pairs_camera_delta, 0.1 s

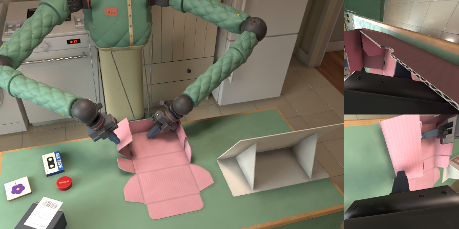R -222 105 1383, 46 57 68, 85 -51 -14, 0. L -99 93 1526, -70 64 30, 66 43 62, 0. Base. Camera 1092, 3 -75 -66

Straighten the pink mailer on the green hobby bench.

R: position x=-8 y=+27 z=-2 rotation rx=+2.4 ry=+4.7 rz=-5.3 | L: position x=-1 y=+1 z=+0 rotation rx=+0.0 ry=+0.1 rz=+0.0 | base forward=+0 left=+0 turn_left=+0.0
